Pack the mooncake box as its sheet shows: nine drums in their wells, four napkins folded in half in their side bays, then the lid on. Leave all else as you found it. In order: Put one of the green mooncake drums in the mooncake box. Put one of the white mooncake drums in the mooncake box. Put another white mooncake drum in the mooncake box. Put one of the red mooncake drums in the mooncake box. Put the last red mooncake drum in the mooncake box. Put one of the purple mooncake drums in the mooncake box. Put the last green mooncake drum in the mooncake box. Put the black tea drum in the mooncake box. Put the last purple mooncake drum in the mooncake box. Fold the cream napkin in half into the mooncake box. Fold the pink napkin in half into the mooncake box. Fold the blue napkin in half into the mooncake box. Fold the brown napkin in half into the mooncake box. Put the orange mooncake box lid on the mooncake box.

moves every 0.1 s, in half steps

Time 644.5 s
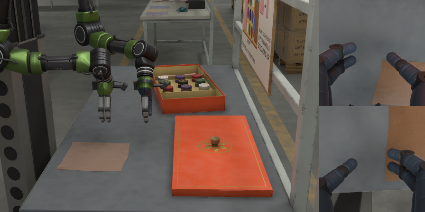C520 R446644626500600500496500400044t500469645i512530646m488531646e363577602 L484644624501600500496500400044t500530646i512469646m488469647e426580704

R406508458499506502500t500504500i500497500m500497500 L407506451i500501500m500501500
R417512461499506502500t500499501i500500501m500500501 L417512454500506500500
R426516465499506502500 L425516460500506500500
R435522470t500498500i500501500 L434522464
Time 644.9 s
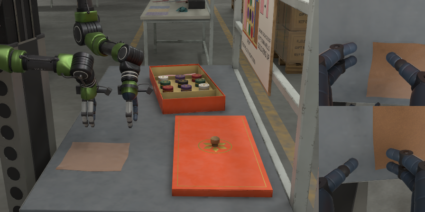C520 R433646620500600500492500400043t500470646i512530647m488530647e349572605 L470646616501600500492500400045t500531646i512469646m488469647e424580705

R444524472498504499500 L445524470502504501500
R451524475498504499500 L451524475502504501500
R459522478 L459522478
R466520482500504500500 L465518483
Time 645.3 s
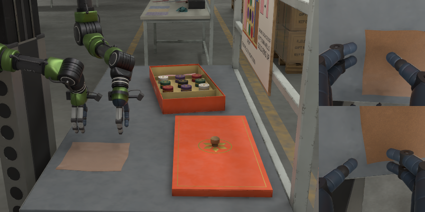C520 R426650616500600500491500400044t500469645i512530647m488530647e343569610 L463650612500600501490501400045t500531646i512469646m488469647e424580704

R475514486 L475514486500502500500
R482510491 L483510492
hold
hold
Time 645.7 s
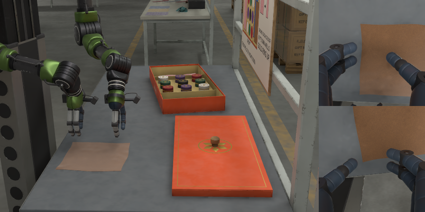C520 R423652614500600500489500401044t500469645i512530647m488530647e341568614 L460652610500600501490501401045t500531646i512469646m488469647e424580704

L498500499
R499500502
hold
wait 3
R502500504 L502500504
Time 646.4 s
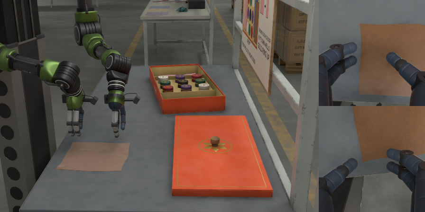C520 R423652614500600500489500401044t500469645i512530647m488530647e341568614 L460652610500600501490501401045t500531646i512469646m488469647e424580703

hold
L501500506
hold
hold
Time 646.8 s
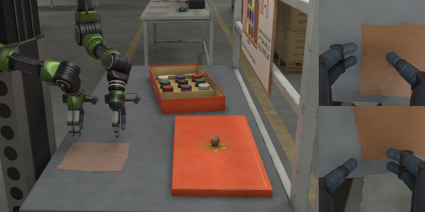C520 R423652615500600500489500401044t500469645i512530647m488530647e341568613 L460652611500600501490501401045t500531646i512469646m488469647e424580704

hold
R499502502 L500502500
R499508502 L500506500i500501500m500501500
R502514501 L502514501
R502522501 L502522501
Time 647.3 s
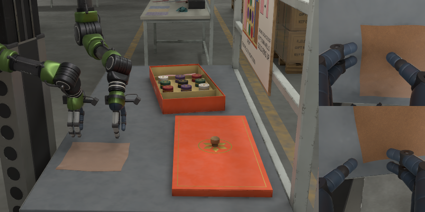C520 R423653615500600500489500401044t500469645i512530647m488530647e342568613 L460653611500600501490501401044t500531646i512470646m488470647e424580704

R502526501 L502528501
R500530500 L502530501t500498499
R500532500497500500500 L502532501t500499500
R500534500 L500532503
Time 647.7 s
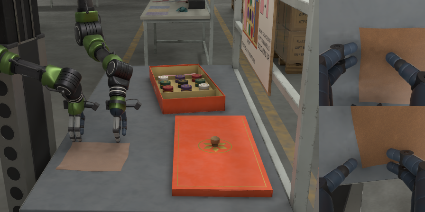C520 R423658615500600499489499401044t500469645i512530647m488530647e343569612 L461658611500600501490501401043t500530645i512470646m488470647e425580702

R502532501 L503530502
R500528503 L503528502
R500522503 L502522501499500502500
R500516503 L500516500
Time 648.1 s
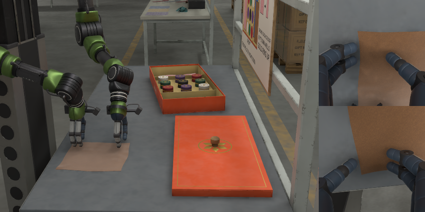C520 R424663615500600499489499401044t500469645i512530647m488530647e345570611 L461663611500600501490501401043t500530646i512470646m488470647e426580701

R499510502 L500510500
hold
hold
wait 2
R500502500 L499502502
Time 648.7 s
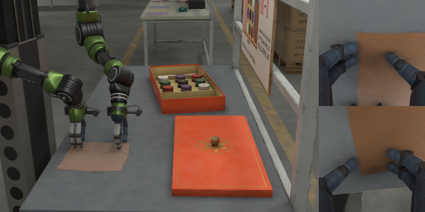C520 R424664615500600499489499401044t500469645i512530647m488530647e345570611 L461664611499600501490501401043t500530646i512470646m488470647e426580700

R500504500 L499504502
R500506500 L499506502
R499506502 L499506502
R499506502 L499506502
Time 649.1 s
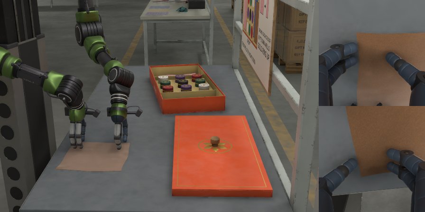C520 R424664615500600499489499401044t500469645i512530647m488530647e346571611 L461664611499600501490501401043t500530646i512470646m488470647e426580700

R499508502
R499506502 Lt500501500
Rm500499500
R499504502 L499506504
Ri500499500 Lt500502500
Rt500499501
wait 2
Rt500505500i500495500m500495500 Lt500497500i500505500m500505500
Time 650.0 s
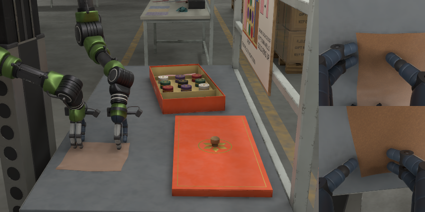C520 R424664615500600499489499401043t500470645i512530647m488531647e346571611 L461665611500600500490500401043t500530645i512470646m488471646e426580700

R498504499
Rt500505500i500495500 Lt500496500
Rt500505500i500495500m500494500 Lt500496500i500505500m500505500
Rt500505500i500495500
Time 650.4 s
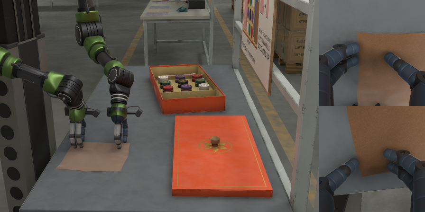C520 R424664615500600499489499401038t500472646i512525647m488529647e346571611 L461665611500600501490501401037t500528645i512474646m488472647e426580700

Rt500506500i500495500m500494500 Lt500496500i500505500m500505500
Ri500495500m500494499 Lt500496500i500504500
Rt500506499i500495500m500494499 L499504502t500496500i500504500
Rt500507499i500495500m500493499 Lt500496500i500505500
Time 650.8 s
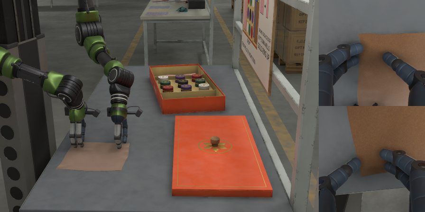C520 R424664615500600499489499401030t500475646i512519647m488524647e346571611 L461665611499600501490501401032t500525645i512479646m488473647e426580700

Ri500495500m500495500 Lt500496500m500501499
Ri500495500m500496500 Lt500496500i500504500
Rt500506500i500495500m500496500 Lt500495500i500505500
Ri500495500m500495500
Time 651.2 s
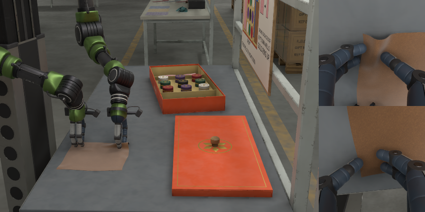C520 R424664615500600499489499401021t500479646i512515647m488520646e346571612 L461665611499600500490500401026t500522645i512484646m488474646e426580700

Rt500505500i500495500 Lt500495500i500505500
Rt500506499i500494499m500495500 L499506504t500495500i500505500m500499501
Rt500507499i500495500m500495500 Lt500495500i500505500
R498506499i500495500m500495500 Lt500494500i500505500
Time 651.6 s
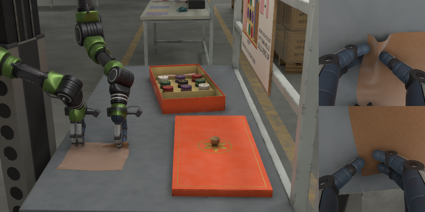C520 R424664615500600499489499401013t500481646i512509646m488514646e346571612 L461664610499600500490500401022t500520646i512489647m488473647e426580700

Ri500495500m500495500 Lt500494499i500505500
Rt500506500i500495500m500495500 Lt500493499i500505500
Rt500505500i500495500m500495500 Lt500493499i500505500
Rt500505500i500495500m500495500 Li500506500
